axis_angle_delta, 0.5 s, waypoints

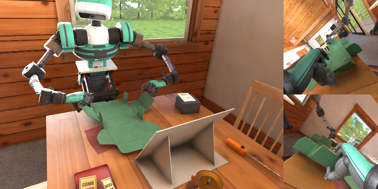R 482 -173 82, -1 55 -83, -3 83 55, 28, tips 15 18 106, 16 78 107, 6 44 75, -10 41 66, -22 39 59. L 472 194 80, 2 -56 -83, -2 83 -56, 28, tips 15 -18 106, 16 -79 108, 6 -44 74, -10 -40 66, -21 -39 60. Base. Camera 1427 -318 607, -80 40 -44, 43 90 4

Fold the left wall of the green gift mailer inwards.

right position: -0.1 2.7 3.1; rotation: -0.99 -0.10 -0.07 5.3; gripper: 3.0; thumb: 0.1 -0.3 0.1; index: 0.0 0.0 0.0; middle: 0.0 0.0 0.0; ring: 0.0 0.0 0.0; little: 0.1 0.0 0.1
left position: 0.1 -2.7 3.2; rotation: 1.00 0.04 -0.02 5.1; gripper: 3.1; thumb: 0.1 0.3 0.1; index: 0.0 0.0 0.0; middle: 0.0 0.0 0.0; ring: 0.0 0.0 0.0; little: 0.0 0.0 0.0
base: 0.0 0.0 0.0
